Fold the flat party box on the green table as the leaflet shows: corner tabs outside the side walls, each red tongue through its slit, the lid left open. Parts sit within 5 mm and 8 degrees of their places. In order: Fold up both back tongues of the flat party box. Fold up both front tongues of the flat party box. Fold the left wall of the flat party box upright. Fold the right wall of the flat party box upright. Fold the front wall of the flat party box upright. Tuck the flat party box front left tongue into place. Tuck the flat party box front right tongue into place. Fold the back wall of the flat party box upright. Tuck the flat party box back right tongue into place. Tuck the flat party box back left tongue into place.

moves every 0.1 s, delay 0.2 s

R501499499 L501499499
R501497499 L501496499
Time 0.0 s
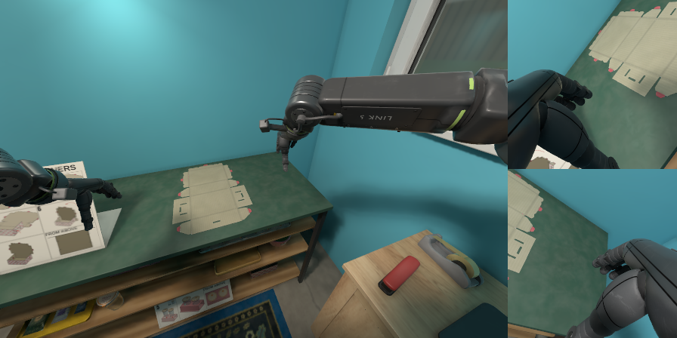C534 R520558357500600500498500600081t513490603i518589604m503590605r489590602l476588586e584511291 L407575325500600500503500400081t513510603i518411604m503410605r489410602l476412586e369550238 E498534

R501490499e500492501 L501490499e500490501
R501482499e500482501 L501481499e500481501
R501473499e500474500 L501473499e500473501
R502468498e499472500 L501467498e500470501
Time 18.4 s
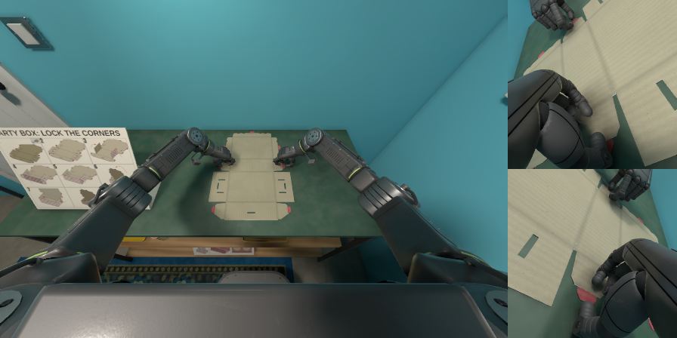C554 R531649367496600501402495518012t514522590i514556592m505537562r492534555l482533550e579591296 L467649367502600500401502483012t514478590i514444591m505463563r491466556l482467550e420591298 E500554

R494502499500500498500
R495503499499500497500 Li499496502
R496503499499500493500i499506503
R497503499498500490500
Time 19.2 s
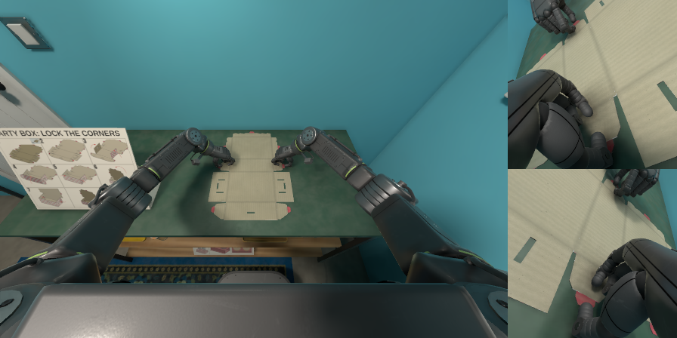C554 R530648367507600499402507518012t514521591i515555591m505537562r492534555l482533550e576589299 L467649367504600500401504483012t514478590i514444592m505463563r491466556l482467550e420591297 E500554

R496502498498499488500i498509503 Li499496501
R495502498498499489500
R495502499498500491500i498510504
R494503499499500493500
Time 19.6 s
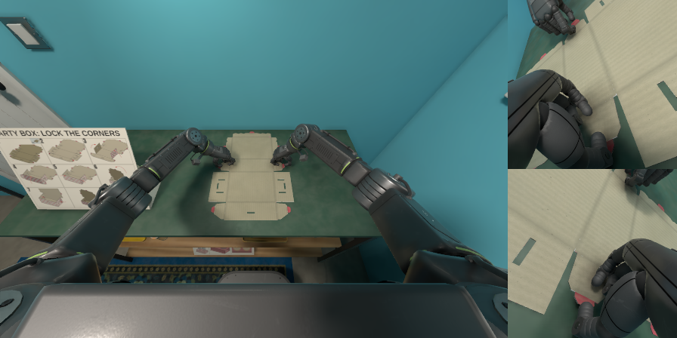C554 R530648367519598497403519518012t514521591i515555591m505537562r492534555l482533550e574587301 L467649367504600500401504483013t514478590i514442592m505463563r491466556l482467550e420591297 E500554

R493503499i498510504
R492504498
R492505498500500501500t500501499i498510503
R493506498500500504500 Li499499501
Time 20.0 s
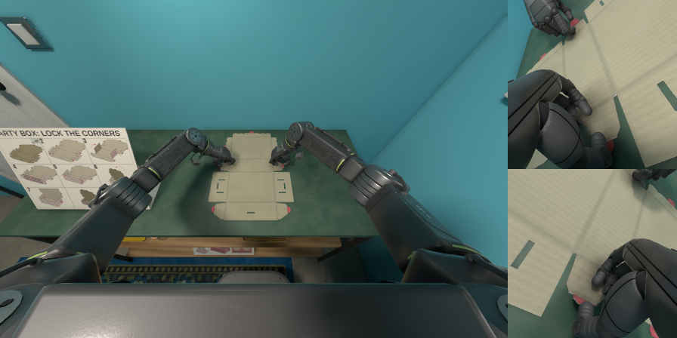C554 R529647367527596496405527518013t514522591i514557592m505537562r492534555l482533550e572586303 L467649367504600500401504483013t514478590i514442592m505463563r491466556l482467550e420591298 E500554

R496507499500500505500 L500504499
R498507499500500506500 L500503499
Ri498508502 L498499499i500500501
Rt500498502 L494495499500500501500t501501501
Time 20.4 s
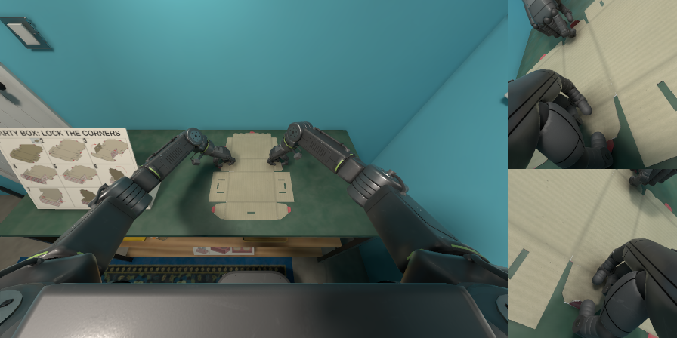C554 R527647367524597496405524518011t514523589i514558592m505537562r492534555l482533550e572586302 L467649367504600500401504483013t514478590i514441592m505463563r491466556l482467550e420591298 E500554

R500505498500500500500 L486496499500500499500t501501501
R500504498t500499501i498508504 L480498499501500498500i500501500
L483501499t499500499i500501499
Li500501499
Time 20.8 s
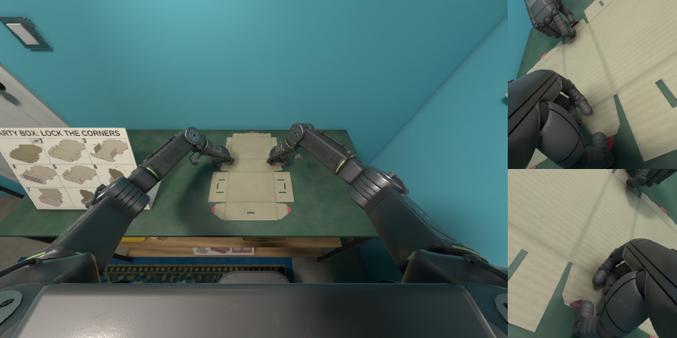C554 R526648367519598496404520518012t514522590i514557591m505537562r492534555l482533550e572587301 L465647367504600500401504483014t515479591i514441593m505463563r491466556l482467550e417591296 E500554

L497500500500500499500
hold
hold
Ri499508504 L500500499
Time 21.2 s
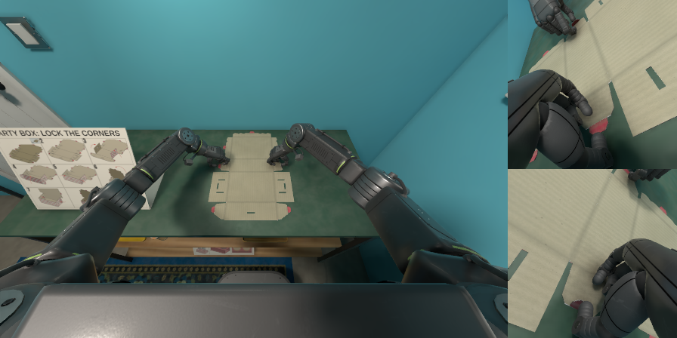C554 R527648367519598497404520518013t514522591i514557591m505537562r492534555l482533550e573587301 L461648367505600501402505483013t514479590i514442592m505463563r491466556l482467550e416591296 E500554

L500501499
Ri498507505 L500503499
L501503499
L503502500
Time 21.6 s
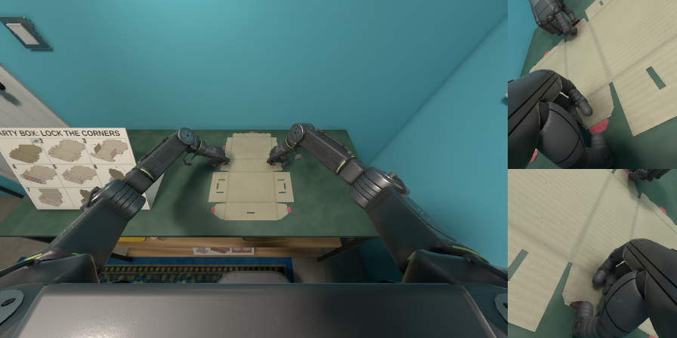C554 R527648367519598497404520518013t514521591i514557591m505537562r492534555l482533550e572587301 L461648367506600501402506483013t514479590i514442592m505463563r491466556l482467550e416591296 E500554

L505501500
L506501500500500501500
L505501499500500502500
Ri499508503 L504501499500500502500
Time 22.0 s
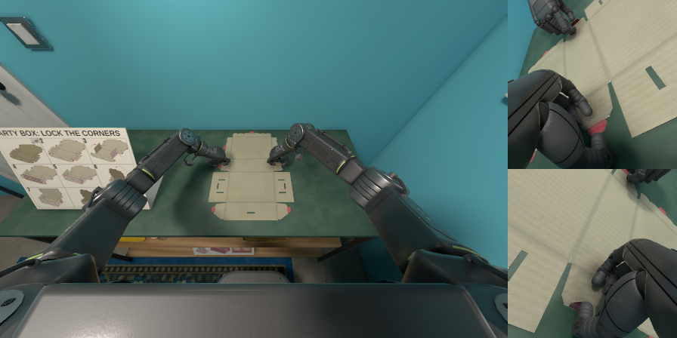C554 R526647367519598497404520518013t514521591i514557592m505537562r492534555l482533550e573587301 L462649367506600501402506483013t514479590i514443591m505463563r491466556l482467550e417591296 E500554

L503501500499500504500
L502501500498500508500t501498500
L502501500498500511500i500499501
L502501499498500513500
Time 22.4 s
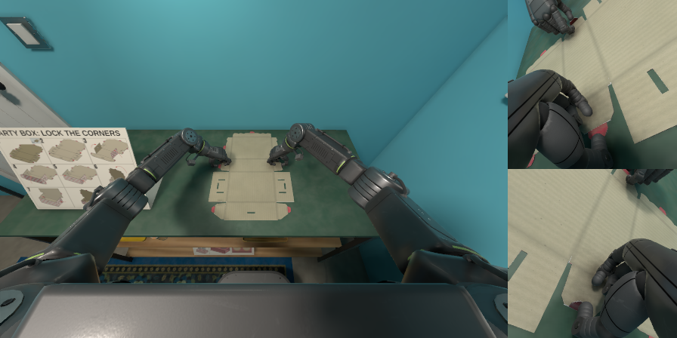C554 R527647367519598497404520518013t514521591i514557592m505537562r492534555l482533550e573587301 L463649367502600500401502483014t514480591i514444591m505463563r491466556l482467550e418590297 E500554

L502500499498500513500
Ri499508503 L502500499498500513500i499498502
L503501499498500512500t500497499
L503501499498500511500i499498503
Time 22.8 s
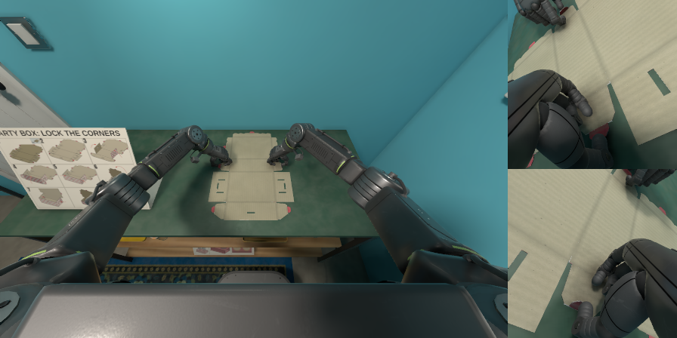C554 R526647367519598497404520518013t514521591i514557592m505537562r492534555l482533550e572587301 L463648367490599498402490483013t514480591i515444590m505463563r491466556l482467550e419589299 E500554

Ri499508502 L504501499498500510500i499497503
L504501499498500508500t500496499
L505502499499500506500i499495503
Ri498508503 L506502499
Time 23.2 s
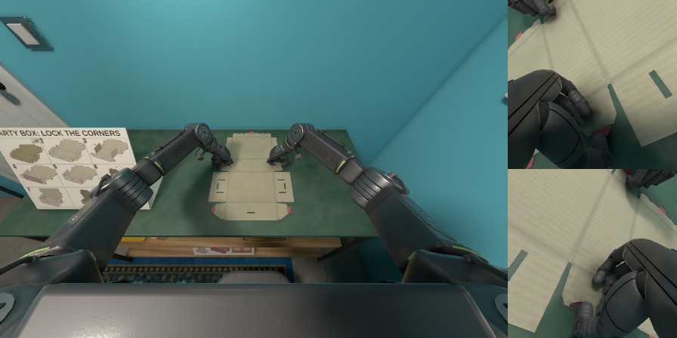C554 R527648367519598497404520518013t514521591i514557591m505537562r492534555l482533550e572587302 L463648367476597496404476484012t514479591i515445591m505463562r491466556l482467550e422586302 E500554

L507503499500500500500t501496498i499494503
L507504499500500497500t501496498i499494502
L507505499501500492500
L504506499502500487500i499495501
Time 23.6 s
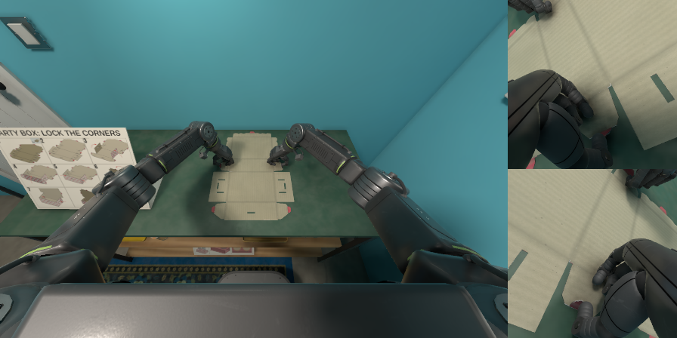C554 R527648367519598497404520518013t514521591i514557591m505537562r492534555l482533550e573587302 L465647367473596496405472484013t514479591i514444592m505463563r491466556l482467550e423586302 E500554

R499505498500500503500 L502505498503500483500
R499505498502500510500 L500504498503500482500t500500501i499494502e490509490
R499505498503500516500i498508504 L500504499503500483500t500501500i499494502
R500505499504500519500 L500503499503500486500t500502501
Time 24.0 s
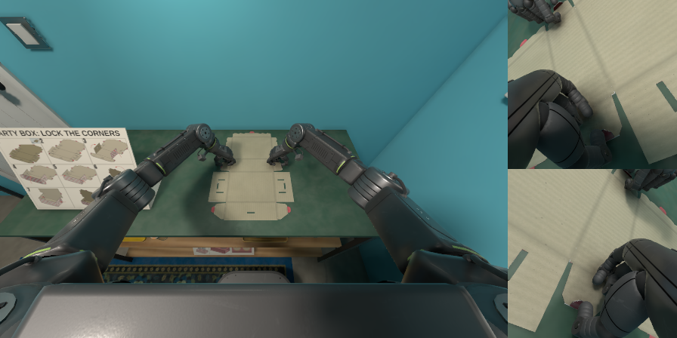C554 R526648367518598497403519518013t514521591i514557591m505537562r492534555l482533550e572587301 L467648367485599497403485483009t515475589i514444591m505463563r491466556l482467550e422588300 E500554

R500504499503500516500 L499503499502500491500
Ri499506503 L499502499501500495500t499502501
Li499497502
Lt499502501i499498502
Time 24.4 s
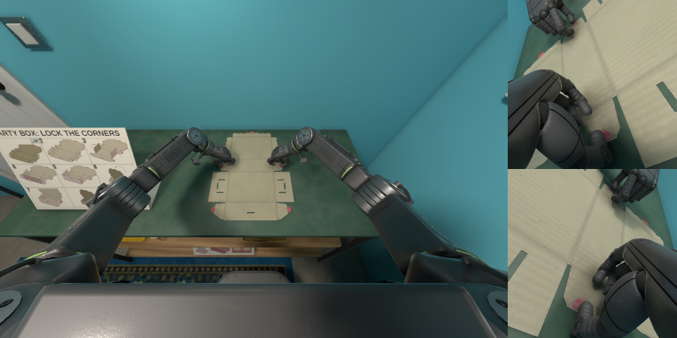C554 R526648367499600500402499518014t514522591i514559592m505537562r492534555l482533550e576591297 L467648367502600501401502483012t515476590i514441592m505463563r491466556l482467550e419591297 E500554

Ri499504502 Lt500502501i500499501
Ri499503502 Lt500502501
Lt500502501i500500501
Ri499502502
Rt499501500 Li500501501
Ri499502501 Lt500502501
R500499499i499501501 L499498499i500501500
R502492499500500499500 L497492499500500501500i500501500
R504486499 L495486499
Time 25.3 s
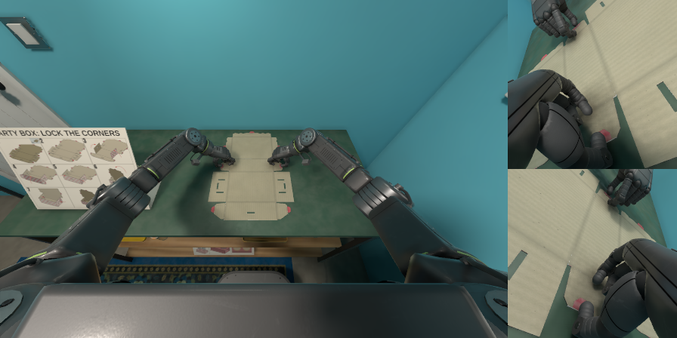C554 R526648367496600501402496518013t514522590i514559593m505537562r492534555l482533550e576592297 L467648367504600501402504483013t514478590i514441593m505463563r491466556l482467550e419591297 E500554

R504483499500500499500i500499499e508491503 L495483499500500501500t501500500i500501499
R504486498t501499500i501497498 L496485498t500499500
hold
hold
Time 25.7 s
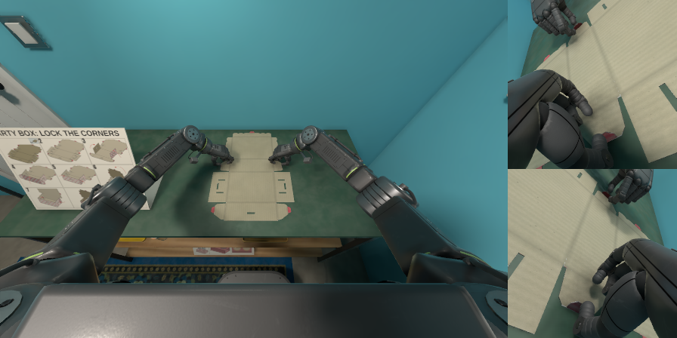C554 R527645366497600501402497518013t513522590i514560593m505537562r492534555l482533550e578590296 L466645366503600501402503483014t514480591i514442592m505463563r491466556l482467550e417590296 E500554

hold
hold
hold
R502499481500499500500 L500499482500501500500
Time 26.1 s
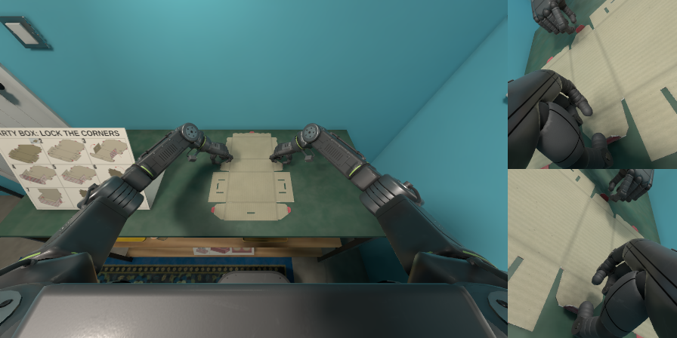C554 R527643366497600501402497518013t514522590i515557592m505537562r492534555l482533550e579589296 L466643366503600501401503483013t514479591i514443592m505463563r491466556l482467550e416589296 E500554

R504499463500497501500 L500499463500503499500
R506499445500496502500 L501499445500504498500
R506498435500495502500 L502499434500504498500
R506499430500495502500 L502499429500505498500e461504459
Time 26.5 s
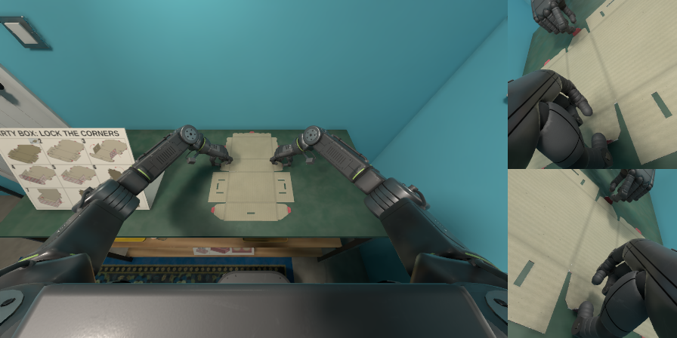C554 R528643361497600501402497517013t514522590i515557592m505537562r492534555l482533550e584590293 L466643362503600501401503484013t514479591i514443592m505463563r491466556l482467550e412590292 E500554

R506499429500495502500 L502500429500505498500e463499460
R506500434499496502500 L502500434499504497500
R505500440499497502500 L502501441499503498500
R504503450 L502503450
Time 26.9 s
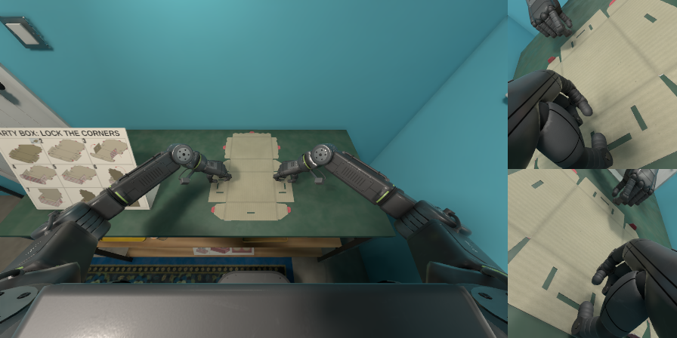C554 R530643340495600502401495512013t514522590i515557592m505537562r492534555l482533550e598593279 L466642340505600502401505489013t514479591i514443592m505463563r491466556l482467550e398592279 E500554

R503506458 L502506458499501499500
R503509468 L501509467
R502510475 L501510474
R501507484 L501507484
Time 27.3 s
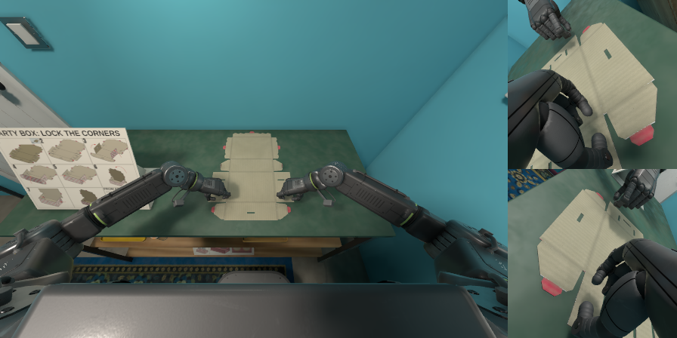C554 R531644322494600502401493510013t514522590i515557592m505537562r492534555l482533550e607591268 L466643322506600502401506491013t514479591i514443592m505463563r491466556l482467550e390591269 E500554

hold
hold
hold
hold
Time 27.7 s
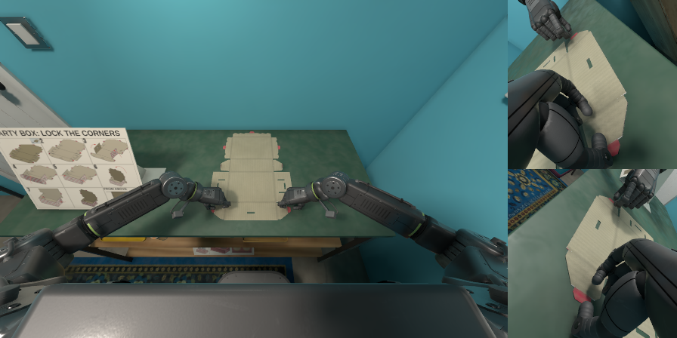C554 R532646316493600501401493509013t514522590i515557592m505537562r492534555l482533550e609591264 L467646316507600501401507492013t514479591i514443592m505463563r491466556l482467550e388591265 E500554

R499505499 L500506499500500502500
R497509499500500499500 L501511499499500504500
R496509499 L501511499
R495505499500500499500
R494502499500500499500 L500504499500500500500
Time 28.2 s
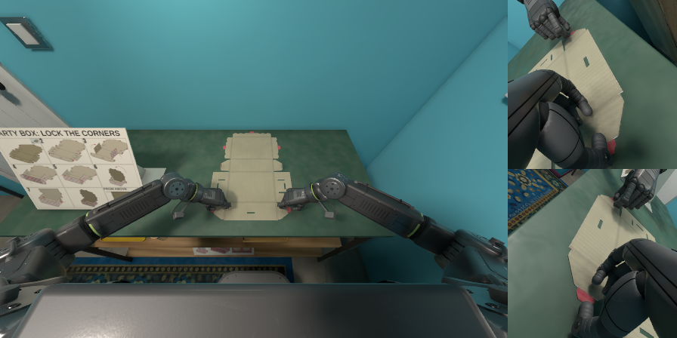C554 R531648315494600501401494509013t514522590i515557592m505537562r492534555l482533550e608592264 L467648316504600500400504492013t514479591i514443592m505463563r491466556l482467550e389592266 E500554

R494502499 L500504499t500499500
R495502500500500498500t500501501i499501501
R496502500500500497500
R497502500499500493500
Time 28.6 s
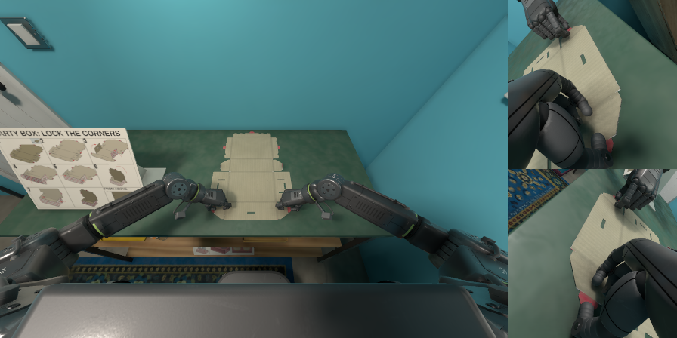C554 R530649316495600501401495509013t514521590i515556591m505537562r492534555l482533550e607593265 L467649316504600500400504492013t514479590i514443591m505463563r491466556l482467550e389592267 E500554

R497502500499500490500 Lt501500502
R497502500499500488500t500503500i499502501
R498502499499500487500t500503499
R498501499499500487500i499503502
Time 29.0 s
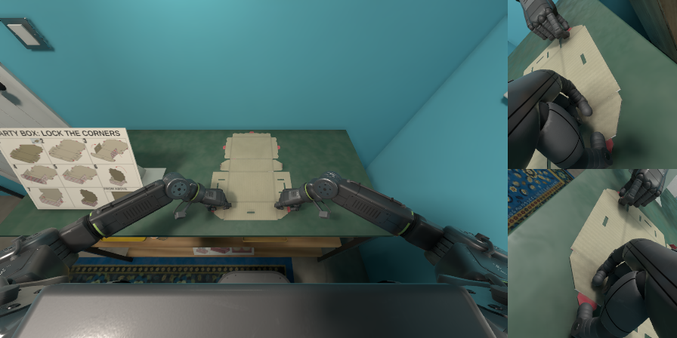C554 R529649316503600500400503509014t514520592i515556590m505537562r492534555l482533550e605593269 L467649316504600500400504491012t514478590i514443591m505463562r491466556l482467550e389592267 E500554

R497501499499500487500t500504498i499504503 Li500499501
R497501499499500488500
R496501499499500489500t499505498e490501514 Lt501500502
R495501499499500491500t499505497i498505504e491499514
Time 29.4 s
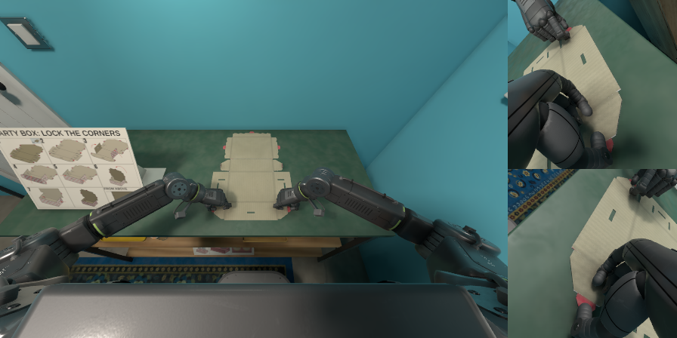C554 R529648316516599499402516509013t515520592i515555590m505537562r492534555l482533550e603594272 L467649316504600500400504492012t514478590i514443591m505463563r491466556l482467550e390592267 E500554

R494502499499500493500i498506504e493498513 Lt500501503
R493502499t499505497i498507504e494497512 Li499499502
R492503499t499506497e495498510
R492504499500500501500i498508504e497499505 Lt501500502
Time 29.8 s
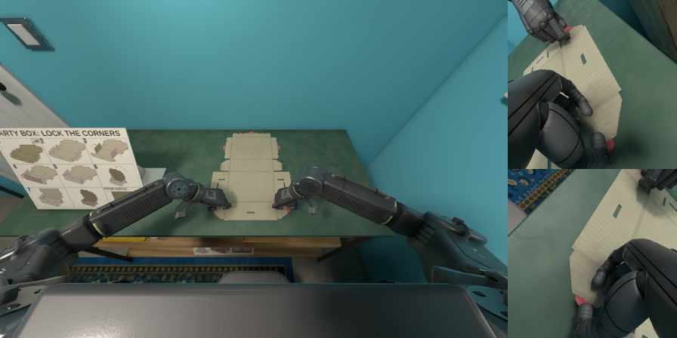C554 R529648316526597498404526509013t514520591i515554591m505537562r492534555l482533550e600593276 L467649316504600500400504492012t514478590i515443591m505463563r491466556l482467550e389592267 E500554

R492505500500500504500
R496506500500500506500
R498505499501500506500i498510503 L499504499
Rt500499501 L497500499500500501500i499499501
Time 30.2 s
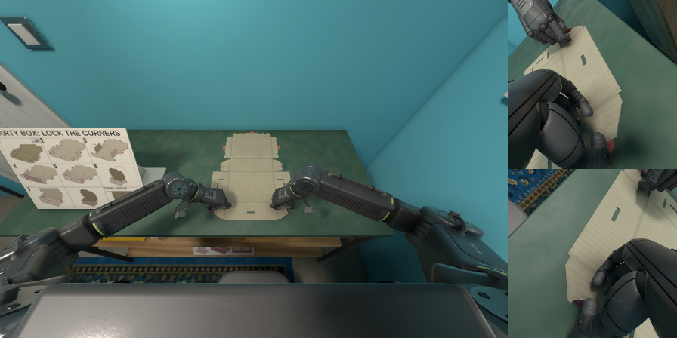C554 R526647316525597498404525509007t514526588i515554591m505537562r492534555l482533550e600592278 L467648316504600500400504492012t514478591i514443592m505463563r491466556l482467550e390592267 E500554

Rt501497502i498511504 L494496499i499499500
Rt501496503i498512504 L486497499500500499500i500499500
Rt501496502 L480499500501500497500i500500499
Ri497513504 L482500500t500500499i500501499
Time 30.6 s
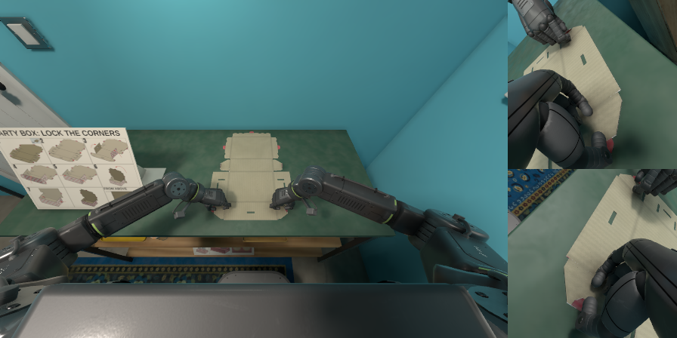C554 R526648316520598498402520510007t514525589i515554591m505537562r492534555l482533550e601592276 L466648316503600500400503492013t515478592i514442593m505463563r491466556l482467550e388591266 E500554

Ri498513504
Rt500499500i498513504
Lt499500499
L500500499
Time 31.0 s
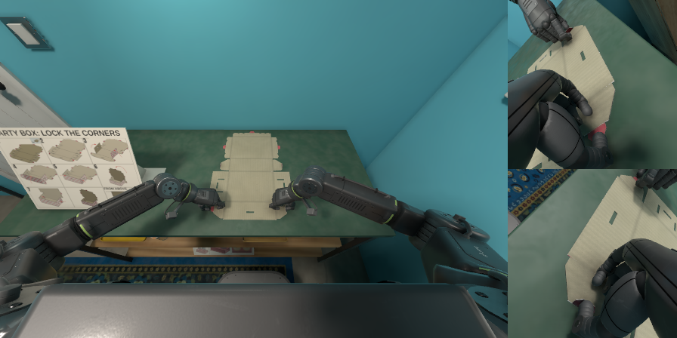C554 R526648316520598498402520510012t515522590i514556591m505537562r492534555l482533550e601592276 L461648316506600501401506492013t515478592i514443592m505463563r491466556l482467550e386589264 E500554

hold
hold
hold
Ri497512504 L500501500
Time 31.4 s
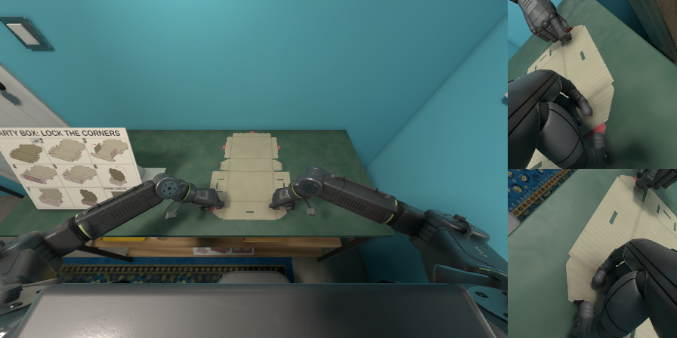C554 R526648316520598498402520510012t515522590i514557591m505537562r492534555l482533550e601592276 L461648316506600501401506492012t514478591i514443592m505463563r491466556l482467550e386589264 E500554

hold
L500501499
hold
Ri497513505
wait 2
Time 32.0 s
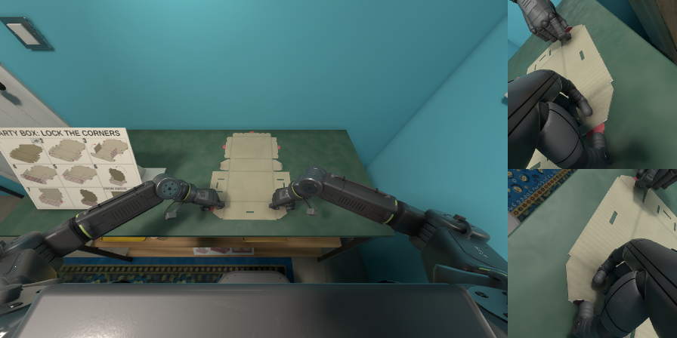C554 R526648316520598498402520510013t515522590i514557591m505537562r492534555l482533550e601592276 L461648316506600501401506492012t514478591i514443592m505463563r491466556l482467550e386589264 E500554

L498502502499501500500
L498503503
L499503503500501500500
L502502501
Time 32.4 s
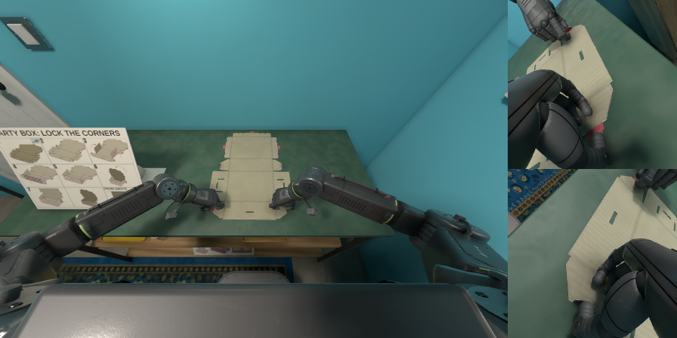C554 R526648316520598499402520510013t515522590i514557592m505537562r492534555l482533550e601592276 L461648316506600501400506492012t514478591i514443592m505463563r491466556l482467550e386589264 E500554

L504502501
L505502500500500501500
L505502500500500502500i500499501
L504502500500500503500
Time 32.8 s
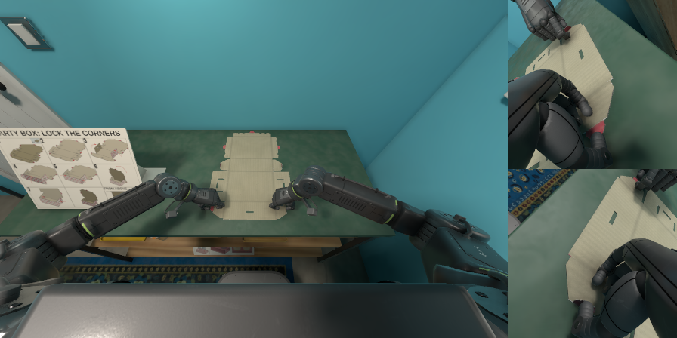C554 R526648316520598499402520510013t515522590i514557592m505537562r492534555l482533550e601592276 L461649317505600501400506493012t514478590i514444591m505463562r491466556l482467550e387590265 E500554

L503503500499500506500t501500500
L503503499499500510500
L503502499499500512500t500499500i499498502
L502502499499500513500
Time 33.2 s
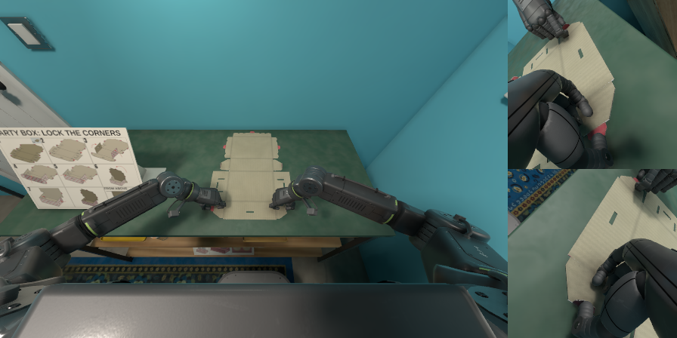C554 R526648316520598499402520510013t515522590i514557592m505537562r492534555l482533550e602592276 L462649317500600500400500493013t514479591i515444590m505463563r491466556l482467550e388591267 E500554

L502501499499500513500t500498499i499496503
L502501499499500513500
L503502499499500512500t500497498i499495503
L503502499499500511500i498494504
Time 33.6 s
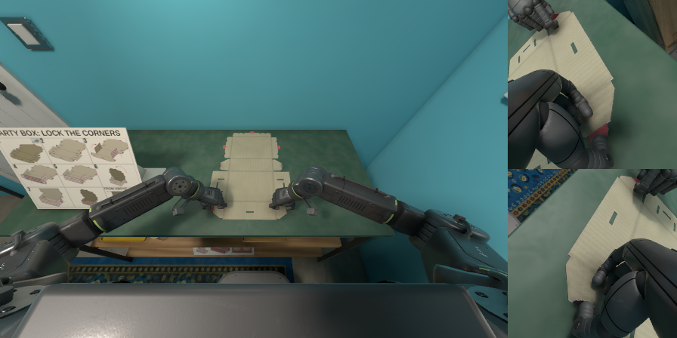C554 R526648316519598499402520510013t515522590i514557592m505537562r492534555l482533550e601592276 L462648317486599499401486493013t514480592i515445590m505463562r491466556l482467550e391591271 E500554

L504502499499500509500t500497498
L505502499499500507500
L507503499t500497498i498492504
L508504499
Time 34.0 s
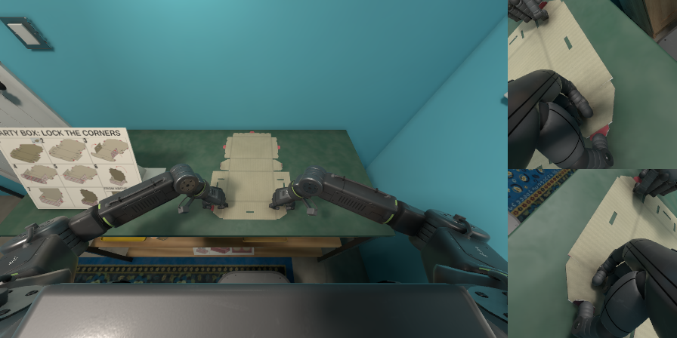C554 R526648316520598499402520510013t515522590i514557592m505537562r492534555l482533550e602592276 L462648317475597498404475493012t514479591i515446590m505463562r491466556l482467550e393592274 E500554

L508504499500500499500t500496498i498491504
L508505499500500496500t500496497i498491503
L507507499501500489500
R500505500499500500500 L504508499501500484500t500498500
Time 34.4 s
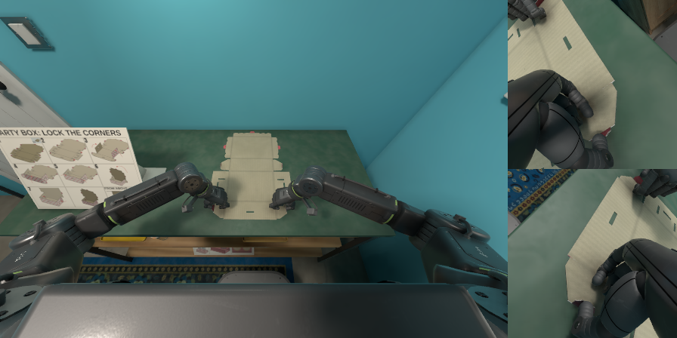C554 R526648316520598499402520510013t515521590i514557592m505537562r492534555l482533550e602592277 L464647317473596498404473493013t514478590i514443593m505463563r491466556l482467550e395593275 E500554

R499506500500500507500 L501506499501500481500t500500501
R498506500501500514500 L500506499501500482500i498491503
R498506500502500518500 L500505499501500485500t500502501
R498505500502501517500 L500504500501500489500t500502501
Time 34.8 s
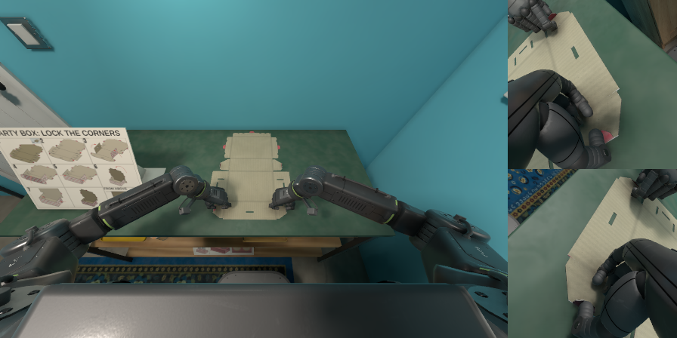C554 R526648316515599498402515509013t515521590i514558592m505537562r492534555l482533550e603592274 L466648317491600499401491493009t514475589i514443591m505463563r491466556l482467550e391592270 E500554

R499505500501501512500i498510503 L500503500501499494500t500502501
Lt500502501
Rt499501500i499504501 Lt500502502
Rt500503500i501497499m500500499r500500499l500500499 L499503500500500500500t500503502i499495503
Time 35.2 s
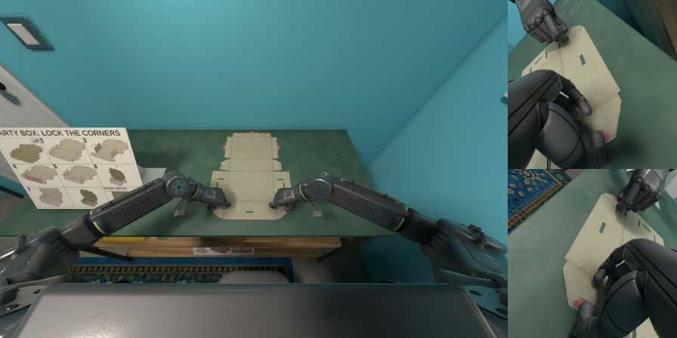C554 R524648316496600500401496510015t515521590i514561593m505537562r492534555l482533550e605592270 L466648317504600500400504493012t514477589i514441592m505463563r491466556l482467550e389592267 E500554

Ri501495498m500500497r500500498l500500498 Lt500501501i499497501
Rt500502500 Lt500499500i500502499m500500498r500500499l500500499
Rm500500498r500500498l500500498 Li500503499m500500497r500500498l500500498
Rm500500498
